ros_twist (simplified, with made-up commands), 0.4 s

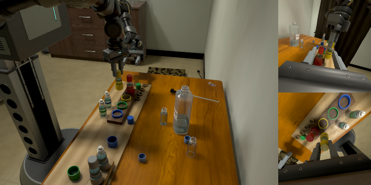R 437 41 145, 0 0 -100, -47 -88 0, 25. L 457 152 148, 17 -99 0, -99 -17 0, 52. Base. Camera 794 -728 590, -26 79 -55, 95 31 -2

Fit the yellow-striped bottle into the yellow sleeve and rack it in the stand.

right_twist: {linear: {x: 0.092, y: -0.062, z: -0.018}, angular: {x: 0.00, y: 0.01, z: -0.21}}
right_gripper: {position: 0.010}
left_twist: {linear: {x: 0.000, y: 0.000, z: 0.000}, angular: {x: 0.00, y: 0.00, z: 0.00}}
left_gripper: {position: 0.052}
cmd_vel: {linear: {x: 0.000, y: 0.000}, angular: {z: 0.000}}
